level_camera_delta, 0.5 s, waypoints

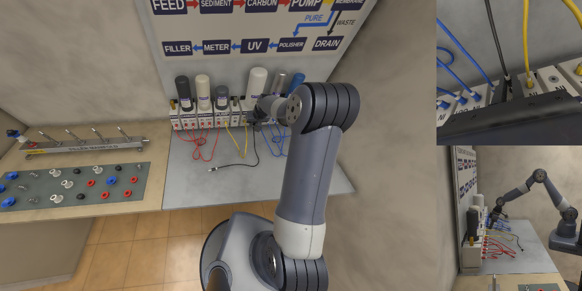R 194 596 575, -3 93 36, -100 0 -8, 13. Base. Head 23 54. Camera 678, 0 81 58, 100 0 0

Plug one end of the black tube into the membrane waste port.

R498500523500500500487 E499499
